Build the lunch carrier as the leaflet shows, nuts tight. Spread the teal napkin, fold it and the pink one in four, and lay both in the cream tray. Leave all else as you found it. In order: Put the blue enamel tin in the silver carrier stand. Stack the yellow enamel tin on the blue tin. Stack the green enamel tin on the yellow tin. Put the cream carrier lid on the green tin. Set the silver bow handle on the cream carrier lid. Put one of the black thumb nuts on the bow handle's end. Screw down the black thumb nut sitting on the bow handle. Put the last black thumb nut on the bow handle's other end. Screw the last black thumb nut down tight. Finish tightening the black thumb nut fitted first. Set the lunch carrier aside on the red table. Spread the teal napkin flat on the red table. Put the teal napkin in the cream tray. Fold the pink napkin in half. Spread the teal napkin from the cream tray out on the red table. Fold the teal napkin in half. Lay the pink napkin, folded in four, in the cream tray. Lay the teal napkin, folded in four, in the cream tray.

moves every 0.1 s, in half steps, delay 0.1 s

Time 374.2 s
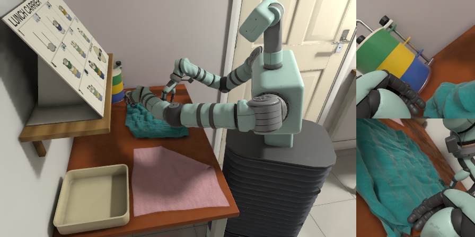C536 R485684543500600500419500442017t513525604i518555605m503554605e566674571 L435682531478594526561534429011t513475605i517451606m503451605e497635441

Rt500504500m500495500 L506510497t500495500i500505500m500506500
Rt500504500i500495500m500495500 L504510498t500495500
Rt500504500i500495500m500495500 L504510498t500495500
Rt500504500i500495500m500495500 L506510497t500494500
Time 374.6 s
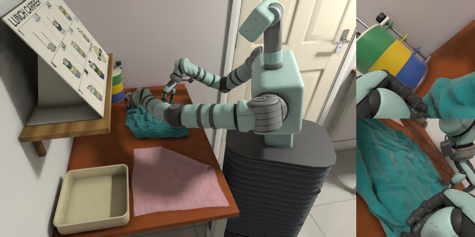C536 R485684542500600500419500442008t513529604i518550605m503548605e566674571 L435685531478594526561534429000t513470605i517457606m503457606e498636442

Rt500504500i500494500m500495500 L505506495t500495500i500505498m500504499
Rt500504500i500494500m500494500 Lt500496500
Rt500504500i500494499m500494500 Lt500495500m500504500
Rt500505500i500494498 Lt500497499i499504499m501502499
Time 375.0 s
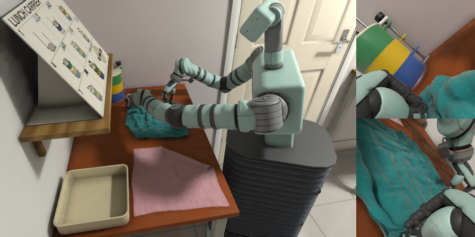C536 R486684542500600500419500442000t513533605i518544606m503542606e566674571 L435686531478594526561534429000t513464605i518457606m503459606e498637442

Rt500506499i500494498 Lt501493497i499507497m501503498
Rt501507499 Lt501490496i499510496m501505497
R500496500i499499500m501498499 L502504498t501490497
Rt501509497i499496499m501496498
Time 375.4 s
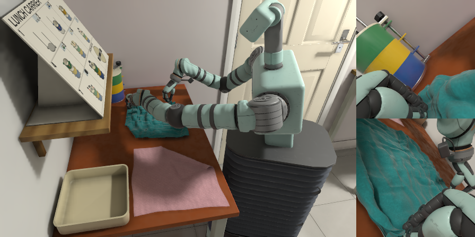C536 R486684542500600500419500442000t512534605i518541605m503539606e566674571 L435686531478594526561534429000t513462604i518457606m504460606e498637442

R500496500t501511496i499494498 Lm500505498
hold
hold
Rt501510497
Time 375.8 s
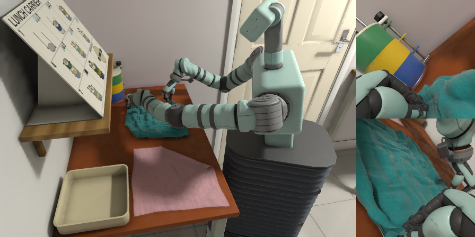C536 R485684543500600500419500442000t512536605i518542605m504539606e566674571 L435686531478594526561534429000t512461605i519457606m503461606e498637443

hold
hold
R510490503t501501499i499500500m500503499
R521482509
R528482513500498500500t501511496i499494497m500495497
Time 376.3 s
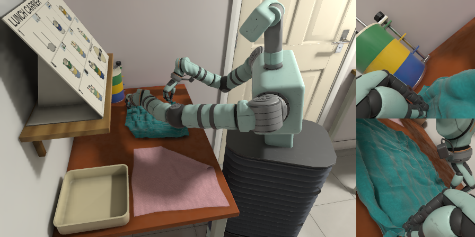C536 R487683543500600500418500442000t512535605i518542605m504540606e566674572 L435686531478594526561534428000t512461605i519457606m503461606e498637443

R532488514500496500500i499493497m500494498
R534496512500494500500
R532500510500494500500
R530504510500494500500t502510497
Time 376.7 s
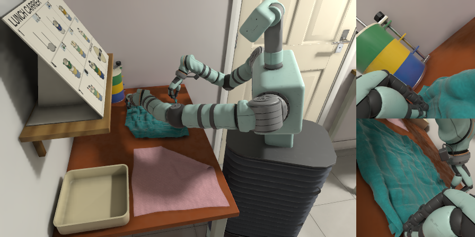C536 R494682547499600500420500439000t512537605i518542605m503539605e572673576 L435686531478594526561534428000t512461605i519457606m503461606e498637443

R532504512500494498500e525506505
R530502512500494498500
R525502509500494500500
R517500504
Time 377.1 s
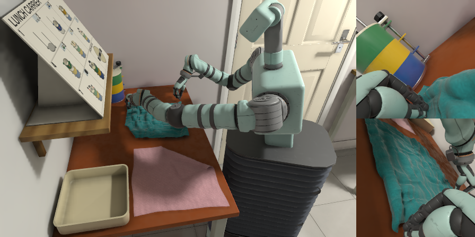C536 R500683549500600500423500436000t512537605i518542605m503539605e578674578 L435686531478594526561534428000t512461605i519457606m503461606e498637443

Rt501501500i500499500m501500500
R500498498m500503500
Rt500500499i500499500
Rt500501499i500499500
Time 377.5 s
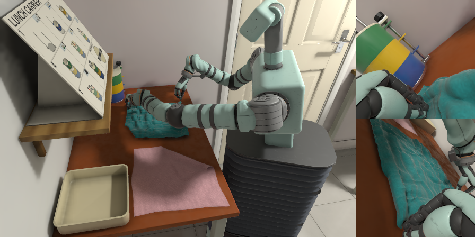C536 R501683550500600500424500435000t512535605i518543606m503541606e580674579 L435686531478594526561534428000t512461605i519457606m503461606e498637443

hold
Rt501503499i499498499m500499499
Rt501504499
Ri499498499
Ri500499500
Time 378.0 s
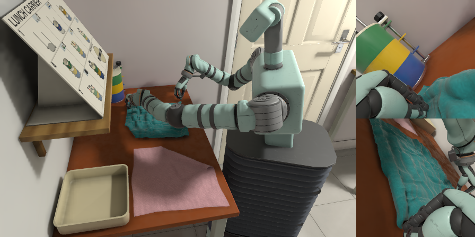C536 R501683550500600500424500435000t512535605i518541605m503541605e580674578 L435686531478594526561534428000t512461605i519457606m503461606e498637443

Rt501504499
Rt501503499
Ri500499500
hold
Rt501503499
Rt501504499
hold
hold
hold
hold
hold
hold
hold
hold
hold
hold
hold
hold
hold
hold
Rt500503499
hold
hold
Rt501503499
Rm501499500
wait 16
R497492494500492500500t500500499i500501500m500502500
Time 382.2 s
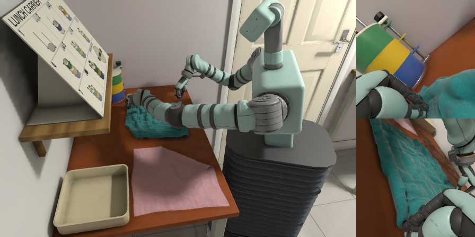C536 R501683550500600500424500435000t512536605i518543606m504542605e580674578 L435686531478594526561534428000t512461605i519457606m503461606e498637443

R495484489500484500500t500486501i500514502m499511501
R488476483500476500500t500472501i502530502m499527502
R485472478500468500500t500468500i500529500m500527500
R482476472500464500500i499521498
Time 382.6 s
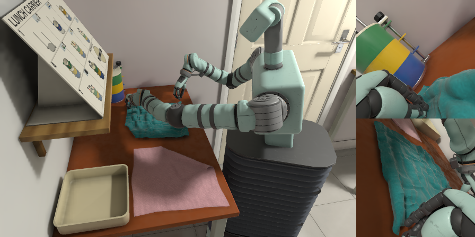C536 R500680548500600500432500427015t512526605i519555608m503551607e576672580 L435686531478594526561534428000t512461605i519457606m503461606e498637443

R482484470500464500500t501488499i498509497m500513498e450484490
R480492470500464500500e454492484
R480500470498464500500e455492482
R480504470498462500500m500502500e457492479
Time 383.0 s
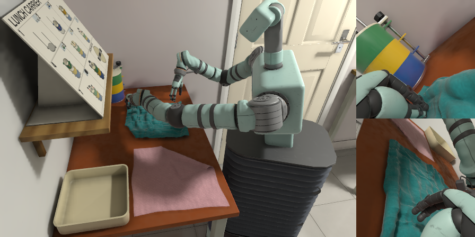C536 R496677543500600500451500413057t512503605i518574606m503572606e566668579 L435686531478594526561534428000t512461605i519457606m503461606e498637443

R480504470500462500500
R480504468500464502500
R480504468498464502500
R482502470498464500500
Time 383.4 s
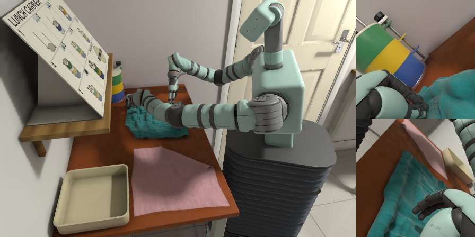C536 R491679536500600499481499402060t513503605i518575605m503576605e557665575 L435686531478594526561534428000t512461605i519457606m503461605e499637443

R482504472500468500500
R485508478500474500500
R492512483500482500500
R497516490
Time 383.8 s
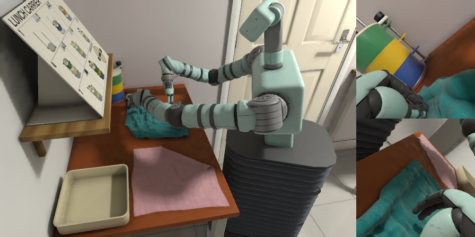C536 R487681530500600498506498400060t513503605i518575605m503576605e549662570 L435686531478594526561534429000t512461605i519457606m503461605e499637443

R499518496500498502500
R500518500
R500516500e500514486
R502508498
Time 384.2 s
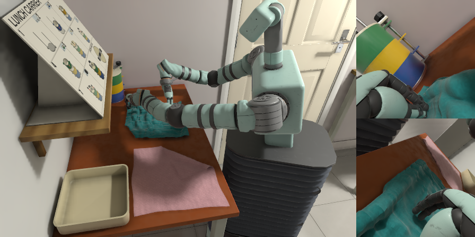C536 R487685529500600498510498400060t513503605i518575605m503576605e548664568 L435686531478594526561534428000t512461605i519457606m503461605e499637443

R502500498
hold
Rt500502500
R502500500
R512500502
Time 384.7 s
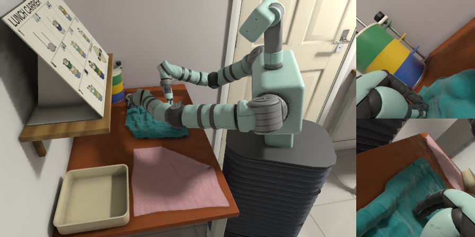C536 R487686529500600498510498400061t513502605i518575605m503576605e549665567 L435686531478594526561534429000t512461605i519457606m503461605e498637443

R523498505
R529498506t501502500
R533498506
R533498506
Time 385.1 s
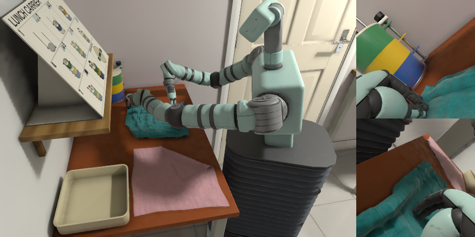C536 R492686530499600498510498400059t512504605i518575605m503576605e552666569 L435686531478594526561534429000t512461605i519457606m503461605e498637443

R533498506t502500500
R533498506
R533498506
R533500508t502499500e525508509
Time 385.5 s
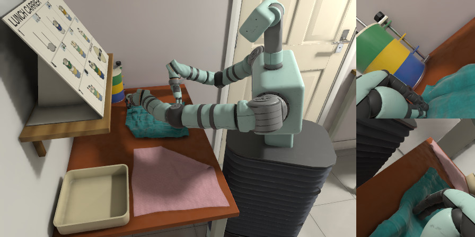C536 R499686532499600498510498400059t512504604i518575605m503576605e558667573 L435686531478594526561534428000t512461605i519457606m503461605e498637442

R533500506e525508507
R533498506e524506511
R533498506e524506513
R533498506t502499500e524504511
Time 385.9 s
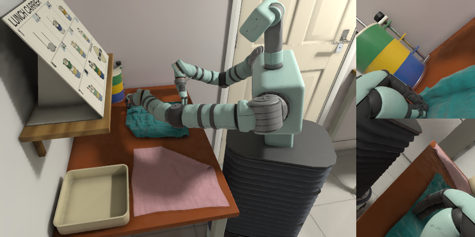C536 R505686533499600498510498400059t513504604i518575605m503576605e564669576 L435686531478594526561534428000t512461605i519457606m503461605e499637443

R531496506t501499500
R527482505
R520464501t499500500
R512460500
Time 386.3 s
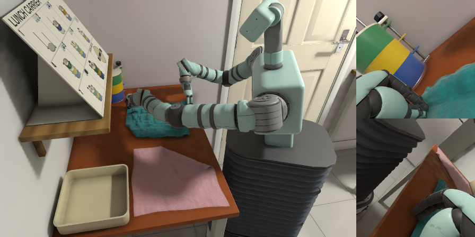C536 R512684535499600498509498400060t514503604i518575605m503576605e570669580 L435686531478594526561534428000t512461605i519457606m503461605e498637443

R508464499
R504478499
hold
R500496498
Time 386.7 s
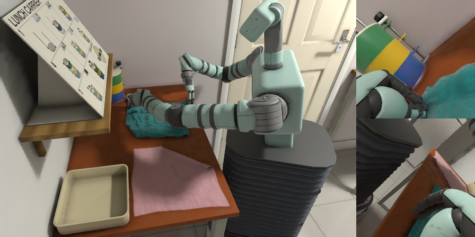C536 R514678535500600498510498400060t513503604i518575605m503576605e569664584 L435686531478594526561534428000t512461605i519457606m503461605e498637443

hold
Rt500497500i500503500m500503500
Lt501499499i499503499m500498500
Lt501511501i499493501m499487501
Lt500520500i499485500m500481500
Lt500522500i499484500m500484500
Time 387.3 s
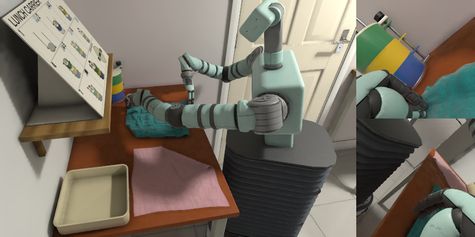C536 R513678535500600498510498400065t513501604i518578605m503578605e569664584 L435686531478594526561534429000t513462604i519454606m502455606e498637443

L503500496t500525500i499488499m501487499
Lt500524500
Lt500523501m501496500
Lt500521501
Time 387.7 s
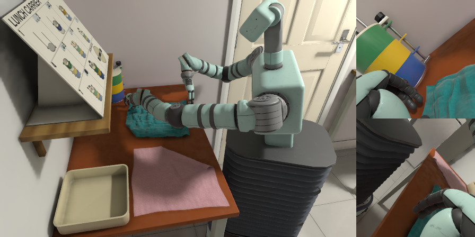C536 R513678535500600498510498400065t513500604i518578605m503578605e569664584 L435686531478594526561534429023t513476601i518440606m503440605e498637442

Lt500520502
hold
Lt500517503
hold
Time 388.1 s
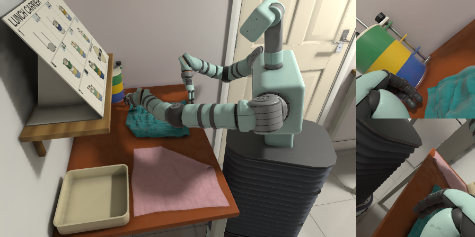C536 R514678535500600498510498400065t513500604i518578605m503578605e569664584 L435685531478594526561534429030t513482602i518440605m504439605e498636442

hold
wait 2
Lt499517502
hold
Lt499516502
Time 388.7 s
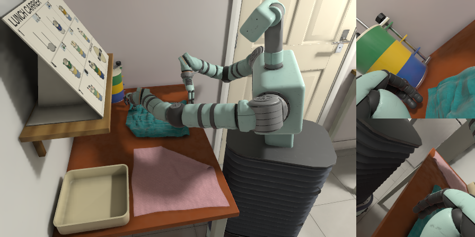C536 R514678535500600498510498400065t513500604i518578605m503578605e569664584 L435685531478594526561534428029t513481604i518440605m504439605e498636443

hold
L501510494
L503494492
R498498498 L506476487t499517500
R492496497500508500500 L513460476500494498500
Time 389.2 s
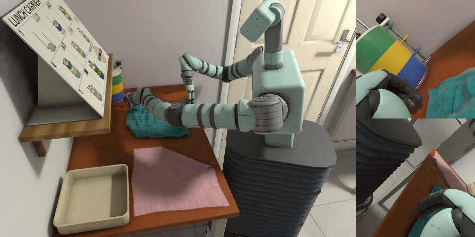C536 R513678535500600498510498400065t513500604i518578605m503578605e569664584 L435684530478594525561533428034t513486605i518440605m504439605e498636441

R483496496500520500500 L518450463499486496500t500496500
R475496497500528500500e494514483 L520464451497478494500t501488500e484488452
R467496498500534500500e491518479 L519484445495474491500t501487500
R463498497500538500500e489516479 L517492443495472489500t500490499
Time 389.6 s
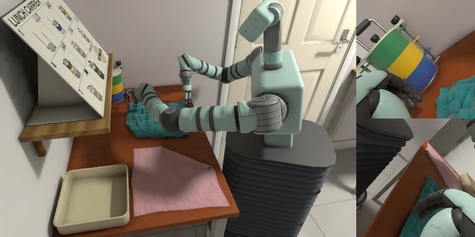C536 R509678535500600498497498400065t513500604i518578605m503578605e568666582 L438676523479595522569531435040t512492605i518440605m504439605e494633431

R461498497500538500500e489514479 L515494444495470489500t500495499
R461498497502538502500 L515496442495470489500
R463498497502538502500 L517496441494472487500
R463496497500538502500 L517494443494472487500
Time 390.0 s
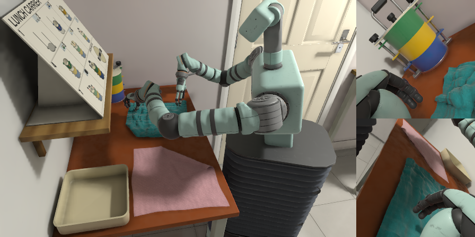C536 R501678535500600498468498405065t513500604i518578605m503578605e566669578 L441676511482597515584523451030t513482604i518440605m504439605e493633422

R463496497500538502500 L515494444495470489500
R463498497500538500500e483512478 L515496444495470489500
R461498497500538500500e483512476 L515496444494472487500
R461498497500538502500e483508478 L515494444492472487500
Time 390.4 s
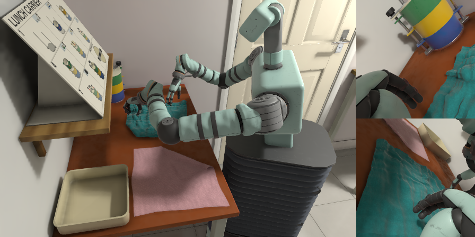C536 R492678534499600498442498418065t513500604i518578605m503578605e564670575 L445675499488599508594514470030t513482604i518440605m504439605e492633415

R463496497500536502500e483506478 L515494444493470489500
R466496498502536502500e481504478 L515494446495472489500
R467496498502534502500 L516494450495474489500
R475498497500524502500 L511496462495480491500
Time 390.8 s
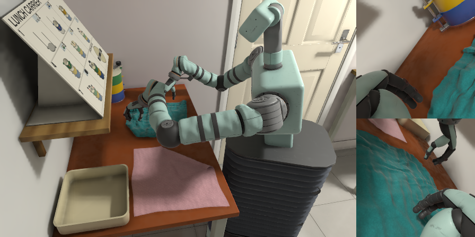C536 R483678534499600499422498438065t513500604i518578605m503578605e560672570 L448674487495600503599505490030t513482604i518440605m504439605e492631410

R486498498500516500500 L507496475495488495500
L504498487498494496500
R500496500 L503498496
R502496500500500502500
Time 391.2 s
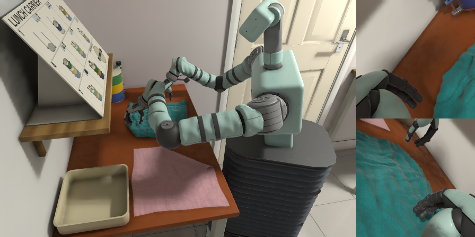C536 R479678534499600499414498449065t513500604i518578605m503578605e558671568 L450674481500600500600500501030t513482604i518440605m504439605e492630407

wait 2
R502498498
hold
L502498500
L502498502
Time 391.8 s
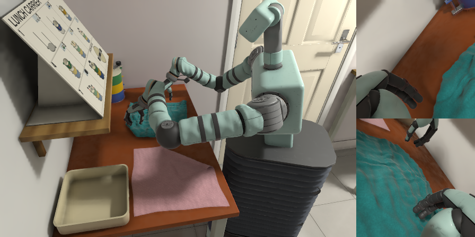C536 R479678534498600499414498449065t513500604i518578605m503578605e558672568 L450674481500600500600500501030t513482604i518440605m504439605e492630407

hold
hold
hold
L504512498500500502500
L506526499
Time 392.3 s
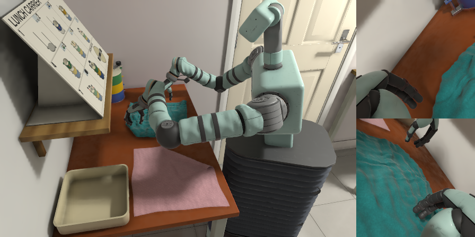C536 R479678534498600499414498449065t513500604i518578605m503578605e558672568 L450674481500600500600500501030t513482604i518440605m504439605e492630408

L508532501501500504500
L508534499
L506528499
L504520499
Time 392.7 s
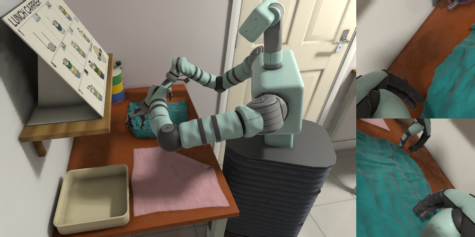C536 R479678534498600499414498449065t513500604i518578605m503578605e558672568 L451681481498600500600502501030t513482604i518440605m504439605e493634408

L502514498
L502512498
hold
L502500500
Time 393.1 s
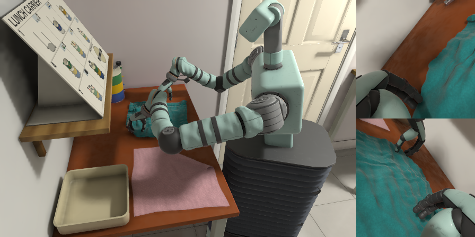C536 R479678534498600499414498449065t513500604i518578605m503578605e558672568 L451685481498600500600502501030t513482604i518440605m504439605e493637408

hold
hold
Lt500498500i500503500m500503500
Lt500496500i500505500m500505500
Li500505500m500505500
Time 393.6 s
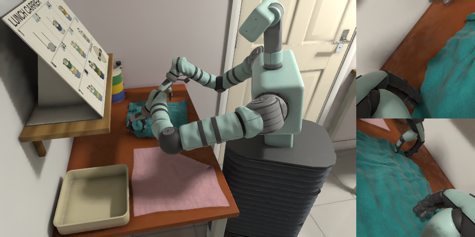C536 R479678534498600499414498449065t513500604i518578605m503578605e558672568 L451686481498600500600502501028t513481604i518441605m504440605e493637408

Lt500496500i500505500m500505500
Lt500496500i500505500m500505500
Lt500496500i500505500m500506500
Lt500496500i500506500m500506500
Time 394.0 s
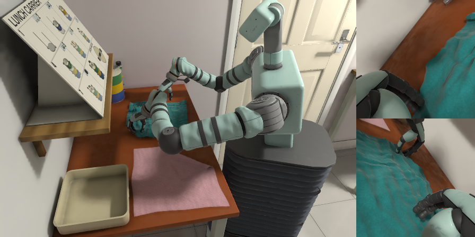C536 R479678534498600499414498449065t513500604i518578605m503578605e558672568 L451686481498600500600502501018t513477604i518447606m504446606e493637408

Lt500496500i500506500m500506500
Lt500496500i500506500m500506500
Lt500496500i500506500m500506500
Lt500496500i500506499m500506499
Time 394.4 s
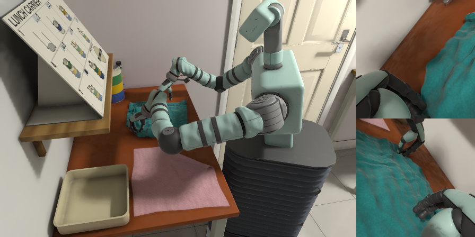C536 R479678534498600499414498449065t513500604i518578605m503578605e558672568 L451686481498600500600502501007t513472604i518453606m504453606e493637408

Lt500495500i500507499m500506500
Lt499495500i500506498m500506499
Lt500494500m500505500
Lt500493500
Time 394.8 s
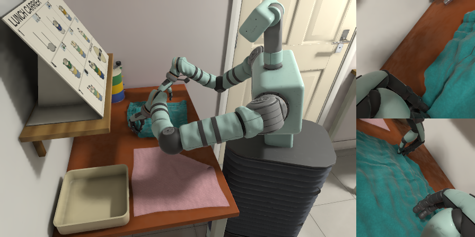C536 R479678534498600499414498449065t513500604i518578605m503578605e558672568 L451686481498600500600502501000t513471605i518458605m504459606e493637408

Lt501495499i499500500m500501499
Lt501490497i499503499m500504498
Lt501488496i499505498
hold
Lm501504498
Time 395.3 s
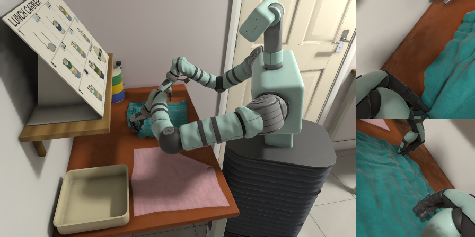C536 R479678534498600499414498449065t513500604i518578605m503578605e558672568 L451686481498600500600502501000t512469606i518459605m503461606e493637408

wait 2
L504480499e496486502
L506462501
L506446503
L508438503
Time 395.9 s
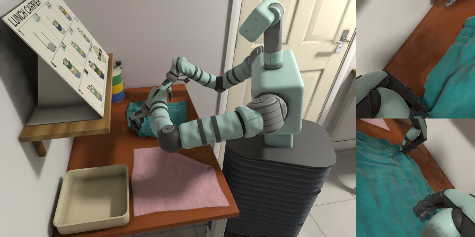C536 R479678534498600499414498449065t513500604i518578605m503578605e558672568 L451682481498600500600502501000t512469605i518459605m504460606e493634408

L508436503
L508440503
L508448503
L506460503
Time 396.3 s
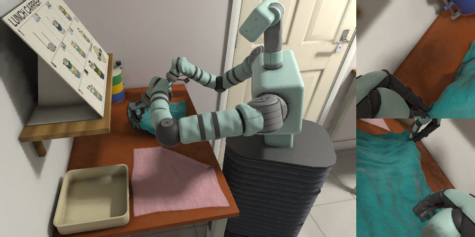C536 R479678534498600499414498449065t513500604i518578605m503578605e558672568 L453669482498600500600502501000t512469605i518459605m504460606e491628408

L504478501
hold
L502496498
hold
